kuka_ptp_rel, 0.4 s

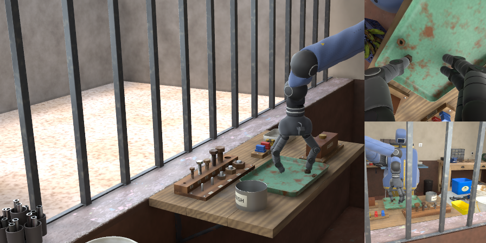R joints 120 17 -112 108 -70 23 126, 685 29 36, 0 -1 -100, 59 81 -1, 73, tips 0 -48 177, 15 48 178, -15 48 178. Torso joints 511. Base. Camera -481 1351 684, 78 -57 -27, -60 -80 -4

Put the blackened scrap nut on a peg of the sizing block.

PTP_REL {A1 1.49, A2 3.28, A3 -0.17, A4 4.62, A5 0.07, A6 -0.41, A7 -8.08}
GRIP(56.4)
SET_thumb({thumb_x 0.0, thumb_y 8.3, thumb_z -11.0})
SET_index({index_x 0.0, index_y -11.6, index_z -16.5})
SET_middle({middle_x 0.0, middle_y -12.0, middle_z -16.1})
